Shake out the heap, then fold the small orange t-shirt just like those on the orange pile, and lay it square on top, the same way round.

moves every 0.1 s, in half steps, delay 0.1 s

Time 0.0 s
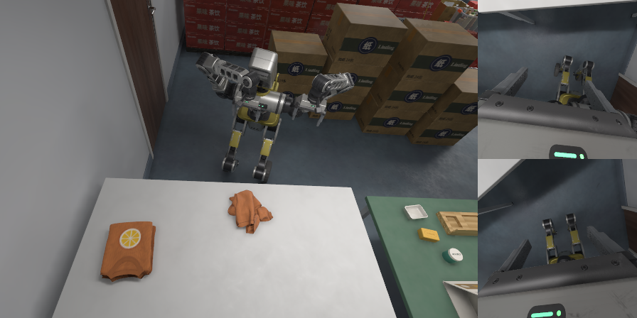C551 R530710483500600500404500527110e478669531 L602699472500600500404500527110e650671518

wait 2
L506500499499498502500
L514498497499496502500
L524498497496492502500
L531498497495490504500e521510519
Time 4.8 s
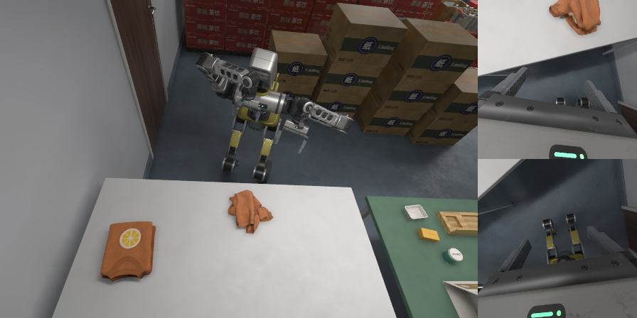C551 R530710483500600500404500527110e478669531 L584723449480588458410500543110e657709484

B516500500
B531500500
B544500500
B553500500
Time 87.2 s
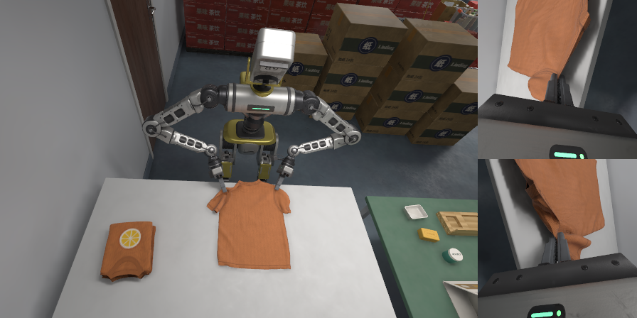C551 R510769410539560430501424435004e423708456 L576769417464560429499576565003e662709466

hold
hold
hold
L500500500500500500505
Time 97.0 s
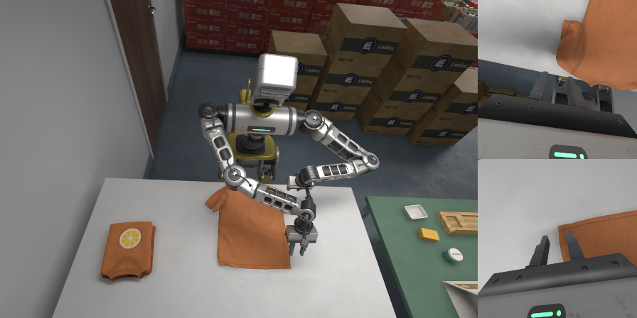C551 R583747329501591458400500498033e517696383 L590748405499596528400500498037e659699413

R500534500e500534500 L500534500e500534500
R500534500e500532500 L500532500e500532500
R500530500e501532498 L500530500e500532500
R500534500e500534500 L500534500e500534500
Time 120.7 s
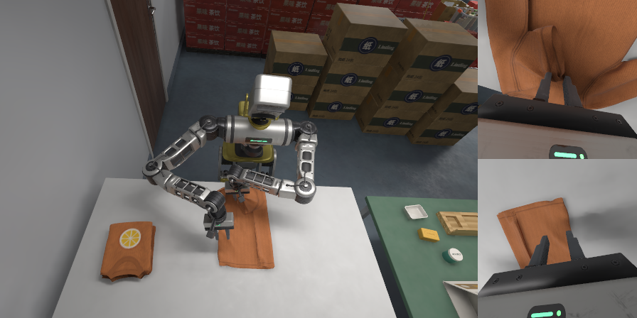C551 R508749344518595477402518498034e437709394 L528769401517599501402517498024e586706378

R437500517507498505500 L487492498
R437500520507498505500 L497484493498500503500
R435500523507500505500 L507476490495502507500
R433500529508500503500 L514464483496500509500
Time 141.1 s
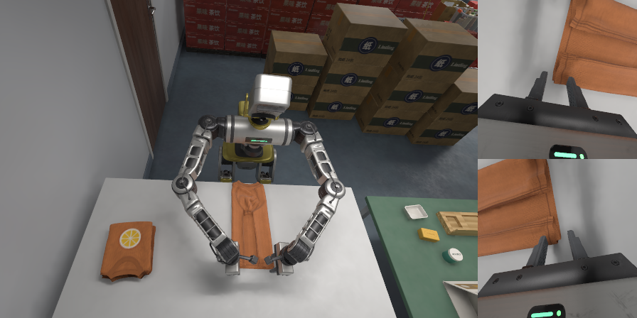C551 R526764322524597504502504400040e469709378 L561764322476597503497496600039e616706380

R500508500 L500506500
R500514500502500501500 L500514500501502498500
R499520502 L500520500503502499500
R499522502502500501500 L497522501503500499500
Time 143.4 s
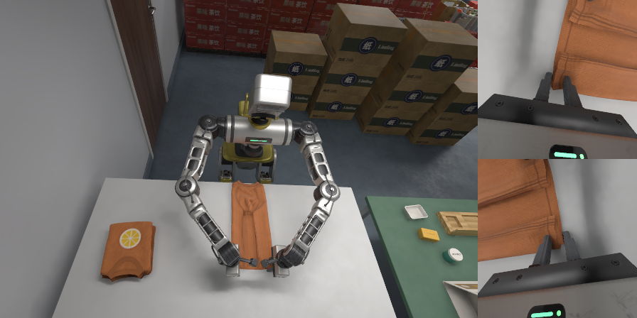C551 R526773323522597507502507400025e472713378 L560773324477597506498493600024e613711380

R499504504 L501504506
R499504504500500500495 L499506504500500500496
R500504507 L499506504
R499506504500500500495 L501506506500500500495
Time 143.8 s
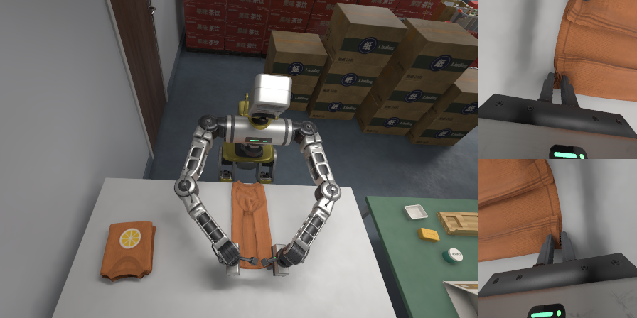C551 R526773324522597507502506400015e471714378 L560773325477597506498493600015e614711380

R499504504 L500506507
R499506504500500500497 L501506506501500498497
R500506507 L501506506
R500506507500500500495 L501506506
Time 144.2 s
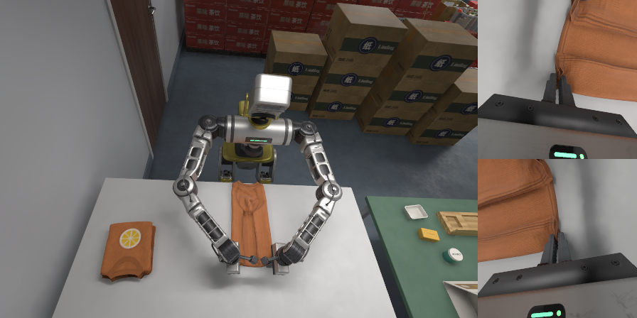C551 R526773326522597506502506400005e470714378 L560773326477597506498494600007e615711380

L501506506
R499506504 L501506506
R499506504
hold
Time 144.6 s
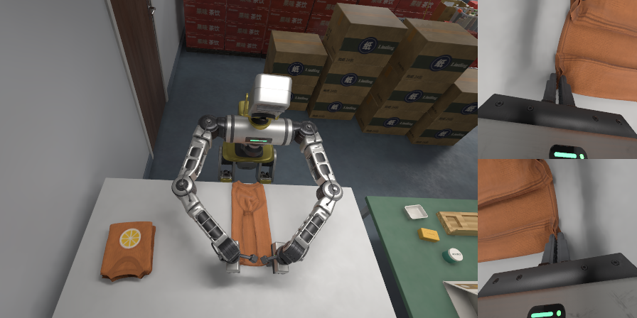C551 R526773326522597506502506400003e469714379 L560773326478597506498494600007e616711380

hold
R499506502503500499500
R499504502 L499506502502500501500
R499504502503500502500 L499504502
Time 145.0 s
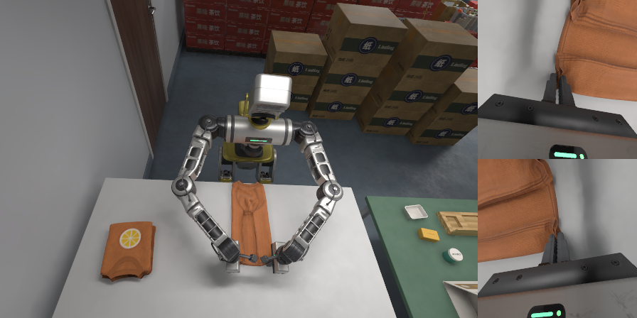C551 R526773327523597507502506400003e468714379 L560773327477597506498493600007e616711380

R499502502 L501502503
R499494504 L499496504
R500486507498500499500 L500486507498500499500
R499474512 L501476513
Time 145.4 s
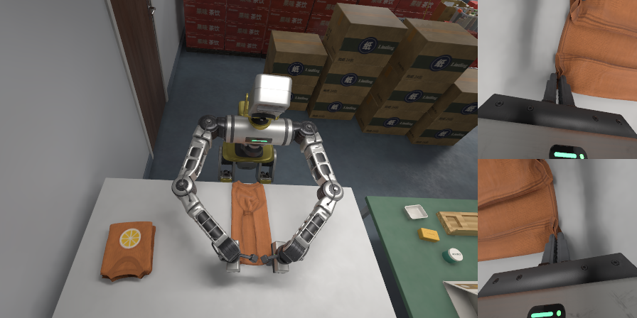C551 R526772327522597508502507400003e469714379 L560772327477597506498493600006e616711380

R499466516497500501500 L501468516497500501495
R499464519497500501500 L501464520497500501500
R501466523497500501500 L498464523496500499500
R501468527496500499500 L498468528494500501500
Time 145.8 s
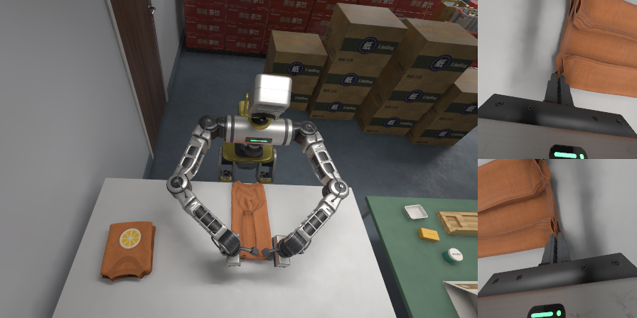C551 R526765331522597505502505400003e464712380 L560765331477597504498495600004e621708381

R500468532494500498500 L500470532494500501500
R498470538494500498500 L501470537494500501500
R499472543494500498500 L499472543494500501500
R500474546 L500476546496500502500e536482515
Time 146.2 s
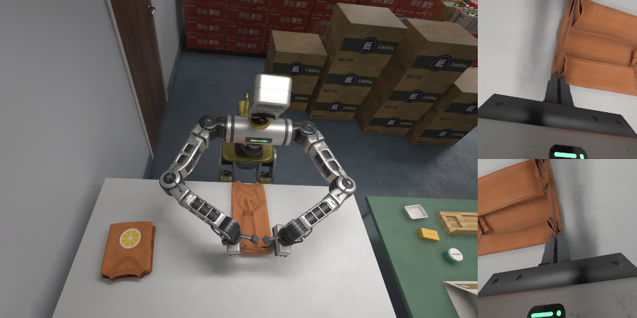C551 R526759338523597501502500400003e457710382 L560759339477597499498500600004e628705384

R500478549497500498500e468488514 L500478549495500504500e533484516
R500482553494500498500 L500480553493500503500
R499484558491500499500 L497482557492500502500
R498486559491500499500 L498486559490502500500
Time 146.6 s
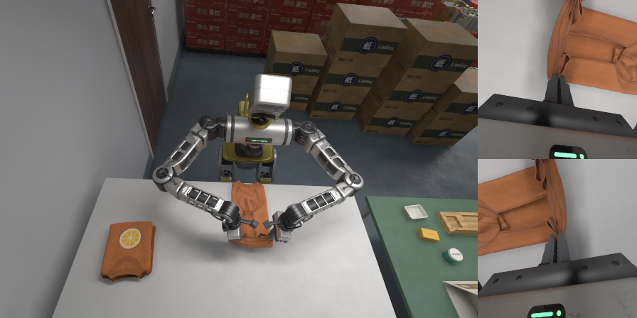C551 R526754349524597496502495400003e450707385 L560754350475597494498505600004e636702387

R498486559491500499500 L498488559492502502500
R498490552491500499500 L498490552492500502500
R498494542492498497500 L499494540492500502500
R498498523 L498498523
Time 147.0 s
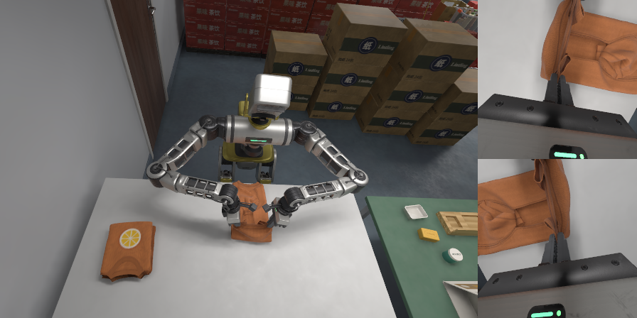C551 R525751361525596489502488401003e444707389 L559751361474596487498512599004e641701391

R500498507498500499500
L500500500
hold
hold
hold
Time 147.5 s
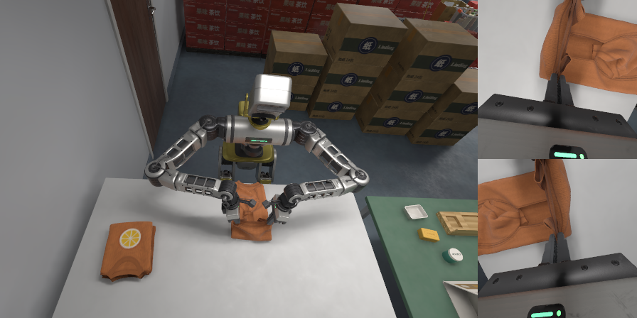C551 R525751363526596488502487401003e442707390 L559751363474596487498513599004e642701391

hold
R500496500 L500494500
R500482500e501478498 L500482500e500476500
R502464501e501462498 L500464500e500462500
R500452500e501454498 L500452500e502456501
R500458500e503460499 L500458500e500462500
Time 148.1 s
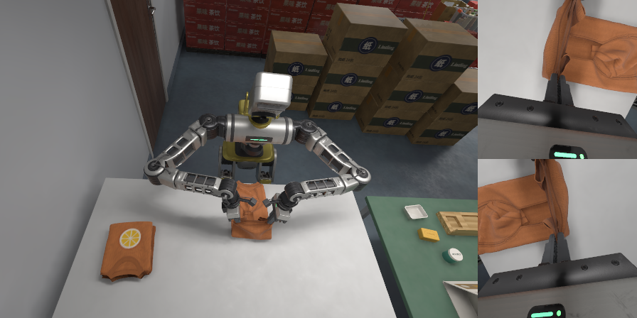C551 R525747363526596488502487401003e442703390 L559747363474596487498513599004e642697391

R500460500e503460499 L500460500e499462502
R500456500e500458500 L500456500e499456502
R500460500e500458500 L502460501e500456500
R500474500e500466500 L500474500e501466503
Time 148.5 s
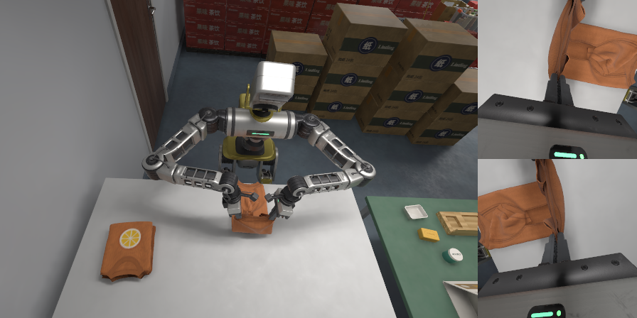C551 R525737363526596488502487401003e442694390 L559737363474596487498513599004e642688391

R500490500e500480500 Le501482503
Re499496502
hold
L500498500
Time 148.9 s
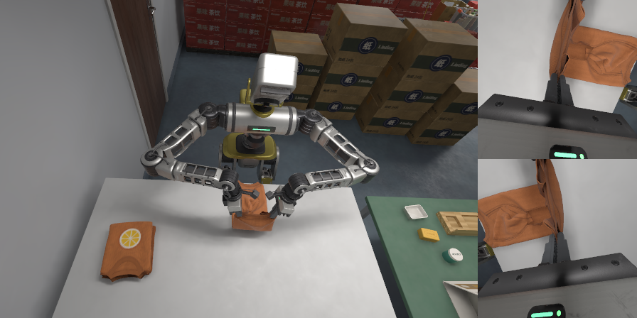C551 R525734363526596488502487401003e442689390 L559734363474596487498513599004e642683391

hold
B499500500
B491500500
B477500500
B462500500
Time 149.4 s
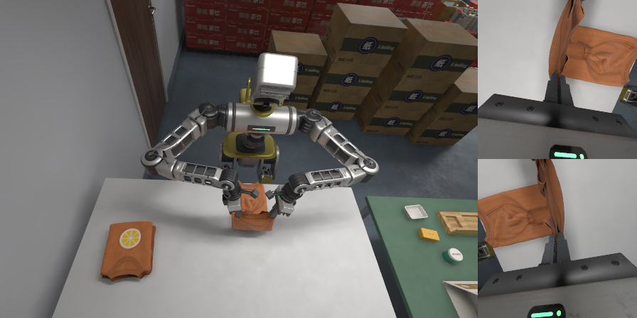C551 R525734365526596488502487401003e442689392 L559734365474596487498513599004e642683393

B453500501
B453500501
B462500500
B477500500
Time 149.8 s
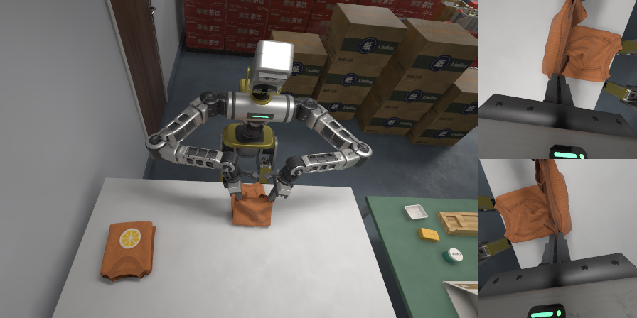C551 R525733385526596488502487401003e442689410 L559733385474596486498514599004e642683411

hold
hold
hold
hold
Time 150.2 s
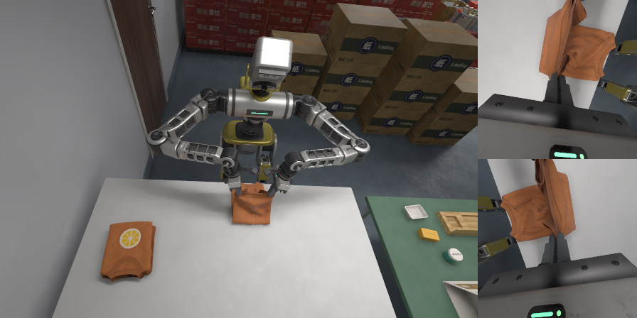C551 R525734388526596488502487401003e441689416 L558734388474596487498513599004e642683417

hold
hold
hold
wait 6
R497510518501500498500 L500510517502500501500
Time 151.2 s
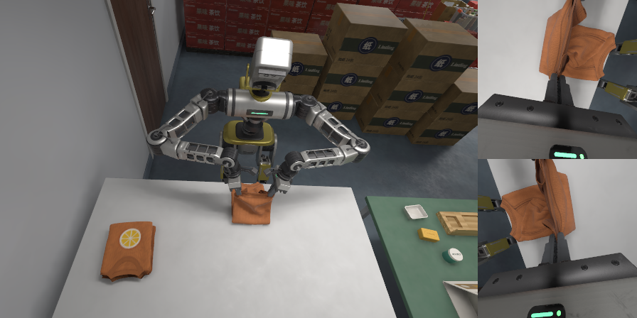C551 R525733388526596488502487401003e441689415 L558734389474596487498513599004e642683417

R497520537503500499500 L499520536
R496530548504500498500 L499528550504500501500
R497534554506500499500 L500534553
R498538552506500499500 L500538553504500501500
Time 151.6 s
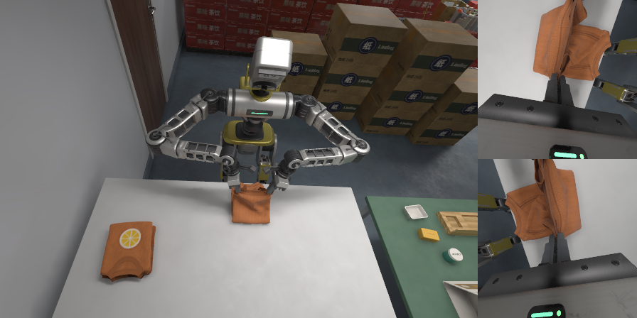C551 R524737395527596489502489401003e439691417 L558737395473596488498512599004e643685418

R497538549 L499538550504500501500
R498540545501500498500 L501540544503500502500
R499542540 L500542539
R499544536 L498544535499500502500
